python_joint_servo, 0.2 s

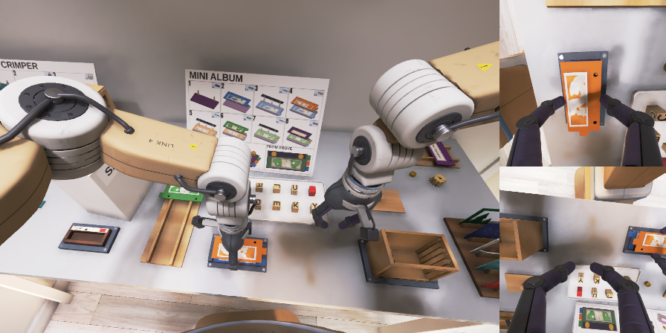R joints 106 26 -112 127 -70 3 103, 300 -197 150, 0 0 -100, 9 100 0, 22, tips 0 -20 146, 0 19 146. L joints 87 -11 -115 88 -65 -2 1, 299 15 43, 0 -1 -100, 99 -14 0, 52, tips 0 34 146, 0 -34 147. Torso joints 606. Base. Camera 94 -6 610, 63 -3 -77, -5 -100 0
right.servo_j([1.856, 0.462, -1.955, 2.209, -1.214, 0.052, 1.797])
right.gripper.move(0.022)
right.move_thumb(0.000, -0.020, 0.146)
right.move_index(0.000, 0.019, 0.146)
left.servo_j([1.520, -0.185, -1.999, 1.538, -1.141, -0.044, 0.016])
left.gripper.move(0.052)
left.move_thumb(0.000, 0.034, 0.146)
left.move_index(0.000, -0.034, 0.147)
torso.move(0.606)
base.move(0.000, 0.000, 0.000)

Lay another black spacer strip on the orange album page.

right.gripper.move(0.023)
left.servo_j([1.519, -0.180, -1.998, 1.535, -1.134, -0.044, 0.007])
left.gripper.move(0.037)
left.move_thumb(0.000, 0.029, 0.145)
left.move_index(0.000, -0.027, 0.145)
